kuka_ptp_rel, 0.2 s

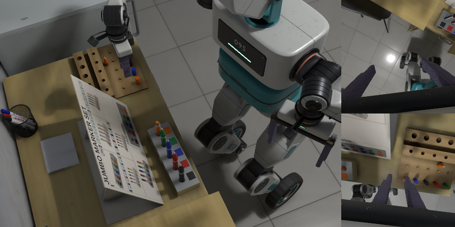R joints 103 68 -93 118 -81 96 -114, 388 -306 157, 1 1 -100, -28 -96 -1, 34. L joints 159 79 -114 128 -51 115 -105, 249 330 306, 0 0 -100, 33 -94 1, 128. Torso joints 277. Base. Camera 820 625 1398, -30 -46 -84, -79 61 -6

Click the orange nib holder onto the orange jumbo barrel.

R: PTP_REL {A1 -1.90, A2 6.33, A3 -0.23, A4 -1.28, A5 -2.54, A6 -0.28, A7 -7.51}
